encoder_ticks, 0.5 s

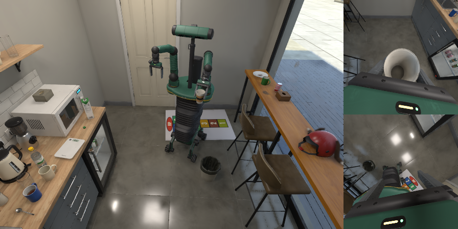R joints 5 -5 -4 84 0 101 -9, 377 -247 1306, 0 0 -100, 0 -100 0, 110. L joints 24 -18 8 114 18 45 -24, 489 256 1265, 65 0 -76, 0 -100 0, 79. Torso joints 660. Base. Camera 1851 635 2176, -70 -34 -63, -44 90 0
2109,1987,2006,3000,2046,3197,1945,110,2319,1844,2134,3351,2253,2558,1773,79,660,0,0,2048

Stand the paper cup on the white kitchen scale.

2120,2009,1993,2985,2051,3196,1922,110,2321,1854,2163,3339,2230,2554,1811,77,660,132,-10,1952
